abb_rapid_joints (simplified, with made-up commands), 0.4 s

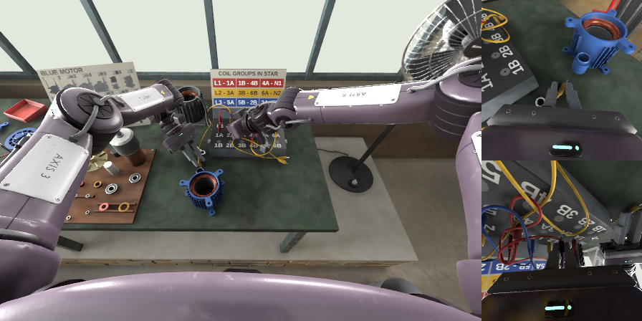R joints 97 20 -122 87 -19 -10 112, 629 52 80, 51 50 -69, -70 71 0, 9. L joints 85 13 -138 35 -71 83 160, 523 164 18, -48 -59 -65, -77 63 0, 16. Torso joints 637. Base. Head 2 55. Camera 129 3 589, 57 2 -82, 4 -100 0
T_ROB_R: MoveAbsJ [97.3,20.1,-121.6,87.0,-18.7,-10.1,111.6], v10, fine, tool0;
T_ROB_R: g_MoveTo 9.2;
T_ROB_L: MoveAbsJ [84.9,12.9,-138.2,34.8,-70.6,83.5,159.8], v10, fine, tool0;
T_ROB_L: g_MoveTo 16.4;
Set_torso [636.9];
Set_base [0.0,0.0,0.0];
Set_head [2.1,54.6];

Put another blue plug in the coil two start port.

T_ROB_R: MoveAbsJ [97.5,19.3,-122.9,86.5,-18.2,-9.8,112.3], v20, fine, tool0;
T_ROB_R: g_MoveTo 0.0;
T_ROB_L: MoveAbsJ [84.8,12.8,-138.3,34.7,-70.5,83.5,159.9], v10, fine, tool0;
T_ROB_L: g_MoveTo 16.3;
